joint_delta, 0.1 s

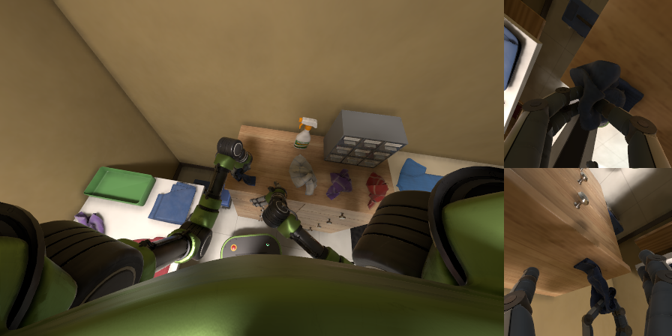R joints -43 -31 127 -47 -75 -68, 354 -88 238, 44 29 -85, -60 80 -3, 126, tips 0 -75 145, 12 74 146, -12 74 147. L joints -25 6 105 20 -93 135, 459 34 254, -7 23 -97, 26 -93 -24, 7, tips 0 12 144, 12 -13 147, -12 -11 147. Torso joints 728. Base. Camera 95 -6 1015, 45 -3 -89, -8 -100 0

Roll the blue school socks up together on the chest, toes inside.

R499500500500500501500t500500500i500500500m500499500 L496504501499496505493t500480490i500518492m500519491 B500500500
